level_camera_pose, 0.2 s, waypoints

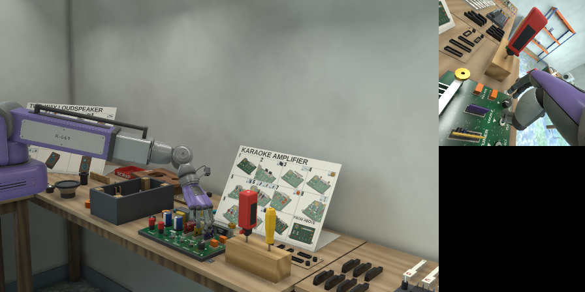R -38 562 1440, 0 100 0, 53 0 -85, 35, tips 15 23 121, 24 74 123, 6 72 123, -8 29 70, -17 30 62. Base. Camera 646, 1 21 98, 100 -3 0
R491641610500600500553500415035t500500500i500500500m500500500r500500500l500500500 B500500500

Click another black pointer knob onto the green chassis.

R491636637500600500567500426035t500500501i500499500m500501500r499502505l500502508
